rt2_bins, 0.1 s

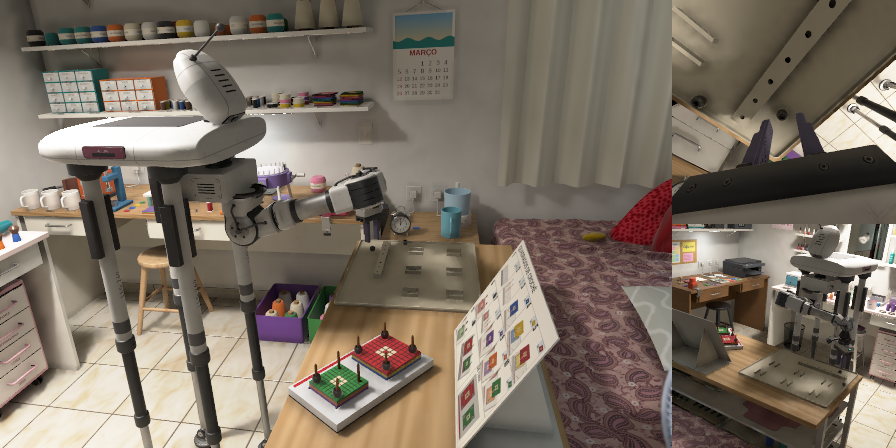R 515 393 59, 0 0 -100, -51 -86 0, 34. Base. Camera 923 -1232 723, -30 89 -34, 95 30 -5

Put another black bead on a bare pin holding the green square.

0 128 128 128 128 128 128 177 128 128 128
